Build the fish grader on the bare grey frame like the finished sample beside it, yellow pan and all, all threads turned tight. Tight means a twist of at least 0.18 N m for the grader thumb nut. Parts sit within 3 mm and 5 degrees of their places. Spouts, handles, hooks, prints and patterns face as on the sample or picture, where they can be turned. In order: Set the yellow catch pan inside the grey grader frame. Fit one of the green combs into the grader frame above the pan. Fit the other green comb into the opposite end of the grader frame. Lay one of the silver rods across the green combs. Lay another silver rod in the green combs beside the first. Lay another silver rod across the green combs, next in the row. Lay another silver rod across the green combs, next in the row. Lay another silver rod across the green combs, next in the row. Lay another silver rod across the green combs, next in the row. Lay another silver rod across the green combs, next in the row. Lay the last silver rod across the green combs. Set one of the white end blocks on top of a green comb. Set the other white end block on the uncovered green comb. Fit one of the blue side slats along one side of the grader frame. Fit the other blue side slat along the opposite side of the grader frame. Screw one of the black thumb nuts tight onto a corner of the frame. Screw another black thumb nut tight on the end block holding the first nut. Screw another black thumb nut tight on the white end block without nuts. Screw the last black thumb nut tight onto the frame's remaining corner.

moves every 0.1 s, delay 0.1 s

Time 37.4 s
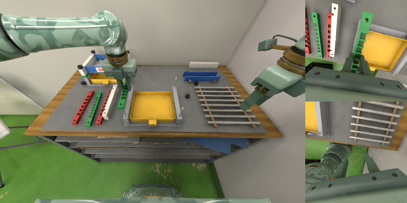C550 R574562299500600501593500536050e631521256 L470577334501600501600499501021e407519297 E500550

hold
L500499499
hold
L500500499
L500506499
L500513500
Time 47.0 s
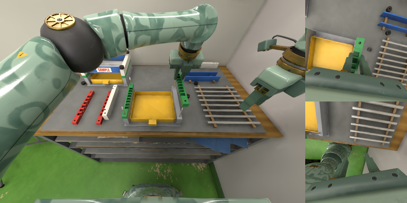C550 R573562299500600501593500536050e631521256 L529571347501596527600499501021e463520300 E500550

L499512499500500499500
L500512499
L500509499
L500506499
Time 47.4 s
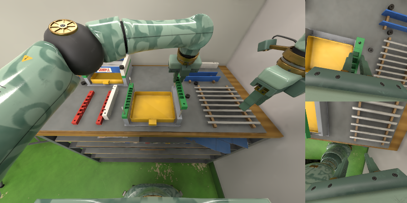C550 R573562299500600501593500536050e631521256 L529576347501596527600498501021e462522301 E500550

L500504499
L500502499
hold
hold
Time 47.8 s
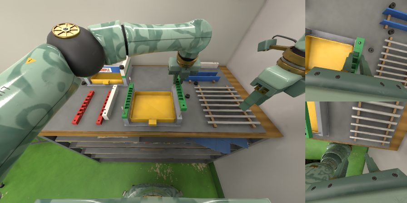C550 R573562299500600501593500536050e631521256 L529577347501596527600498501021e462523301 E500550

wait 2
L499506499
L499513499
L499521500
L500525500
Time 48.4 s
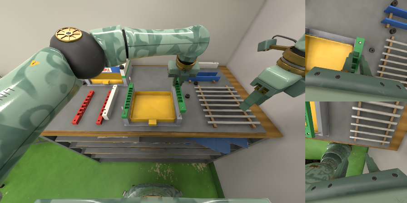C550 R573562299500600501593500536050e631521256 L528583347502596527600498501021e462526302 E500550

L500525499
L500520499
L500513499
L500507499
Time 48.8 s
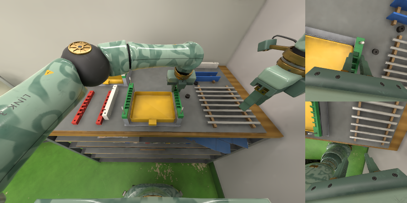C550 R573562299500600501593500536050e631521256 L529592347501596527600499501021e463531302 E500550

L501502499
hold
L500499499
hold
R500500500500499500497 L499500500500500500515
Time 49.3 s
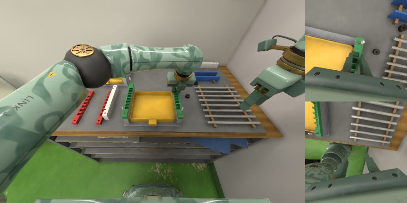C550 R573562299500600501593500536050e631521256 L529593347501596527600498501021e463532302 E500550

R503504501500493500500
R506508504500484500493 L500499499
R510514507500473500500
R513519509500465500492 L500498499
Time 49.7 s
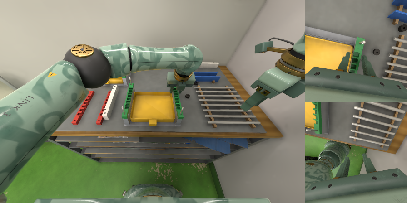C550 R575565300500600500586500552040e632524256 L529593347501596527600498501036e463532302 E500550

R516522511500460500500 L499491500
R516523512501458499492 L497482499
R516526511501458499500 L488475494499500500500
R515529510500460500497 L477473489498500500500
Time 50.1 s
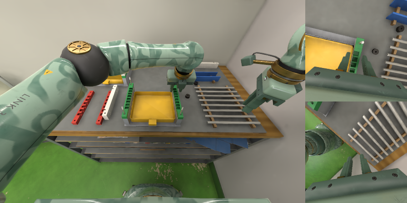C550 R582575305500600500542500591024e633531254 L528588346501596527600498501036e459528303 E500550

R512533508500468500500 L464477484497500500500
R508534505501479500500 L455485479497500500500
R503527502501489500500 L450489477496500500500
R500517500 L449489476495500501500
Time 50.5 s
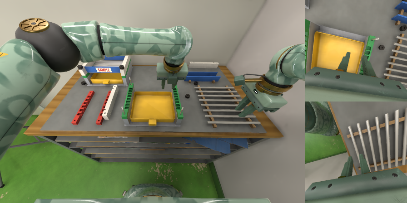C550 R587589309499600500502500600021e634536253 L512579339502597524600498500036e439519304 E500550

R500508500 L449490476495500501500
L448490476496500501500
L448490476496499501500
L449489476495499501500
